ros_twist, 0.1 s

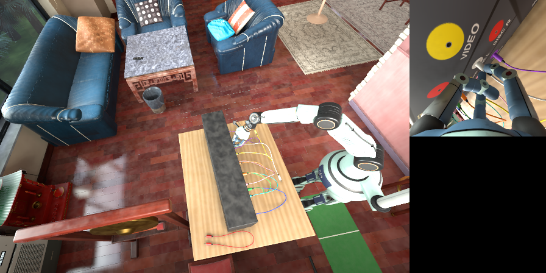R 662 -232 154, 57 18 -80, -81 -4 -58, 27, tips 0 28 102, 11 16 149, -9 16 150. Base. Camera 785 353 1254, 5 -51 -86, -99 6 -9

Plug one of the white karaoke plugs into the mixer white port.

twist: {linear: {x: -0.024, y: -0.002, z: 0.022}, angular: {x: 0.00, y: 0.00, z: 0.00}}
gripper: {position: 0.032}
thumb: {thumb_x: 0.000, thumb_y: 0.000, thumb_z: 0.000}
index: {index_x: -0.009, index_y: -0.017, index_z: -0.015}
middle: {middle_x: 0.015, middle_y: -0.018, middle_z: -0.014}
cmd_vel: {linear: {x: 0.000, y: 0.000}, angular: {z: 0.00}}
